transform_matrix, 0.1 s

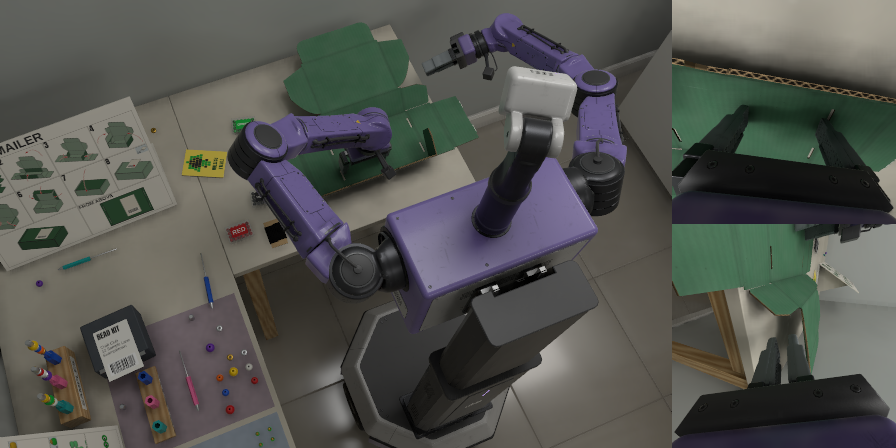R 616 -196 862, 9 93 -36, -19 37 91, 15. L 447 57 817, 17 0 -99, 0 100 0, 94. Base. Camera -304 433 2321, 37 -15 -91, -37 -93 0
right matrix: -0.977 -0.191 0.094 0.616 0.016 0.371 0.928 -0.196 -0.213 0.909 -0.359 0.862; gripper: 0.015
left matrix: -0.985 0.003 0.171 0.447 0.003 1.000 0.000 0.057 -0.171 0.001 -0.985 0.817; gripper: 0.094
base: 0.000 0.000 0.000

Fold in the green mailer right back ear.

right matrix: -0.994 -0.046 -0.098 0.606 -0.107 0.530 0.841 -0.175 0.013 0.847 -0.532 0.829; gripper: 0.009
left matrix: -0.985 0.002 0.170 0.448 0.002 1.000 0.002 0.058 -0.170 0.003 -0.985 0.806
